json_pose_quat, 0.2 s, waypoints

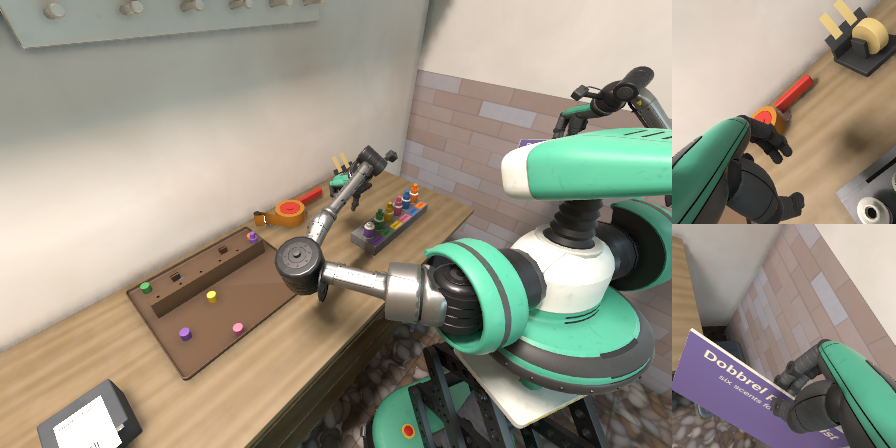R 395 -394 342, 0 0 -100, 94 -33 0, 0, tips 16 39 124, 24 52 126, 5 52 125, -10 43 56, -22 42 51. L 544 230 166, 1 -2 -100, -94 -34 0, 42, tips 15 -18 124, 24 -75 125, 6 -75 125, -10 -41 65, -22 -40 58. Base. Camera -177 538 717, 72 -27 -63, -34 -94 2
{"right": {"position": [0.395, -0.394, 0.342], "rotation": [0.001, 0.817, 0.577, 0.000], "gripper": 0.000, "thumb": [0.016, 0.039, 0.124], "index": [0.024, 0.052, 0.126], "middle": [0.005, 0.052, 0.125], "ring": [-0.010, 0.043, 0.056], "little": [-0.022, 0.042, 0.051]}, "left": {"position": [0.544, 0.230, 0.166], "rotation": [0.005, 0.818, -0.575, 0.007], "gripper": 0.042, "thumb": [0.015, -0.018, 0.124], "index": [0.024, -0.075, 0.125], "middle": [0.006, -0.075, 0.125], "ring": [-0.010, -0.041, 0.065], "little": [-0.022, -0.040, 0.058]}, "base": [0.000, 0.000, 0.000]}

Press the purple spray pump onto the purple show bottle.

{"right": {"position": [0.395, -0.394, 0.343], "thumb": [0.017, 0.059, 0.116], "index": [0.021, 0.042, 0.122], "middle": [0.005, 0.044, 0.121], "little": [-0.021, 0.042, 0.051]}, "left": {"position": [0.551, 0.285, 0.169], "rotation": [0.005, 0.828, -0.561, 0.003], "little": [-0.021, -0.040, 0.059]}}
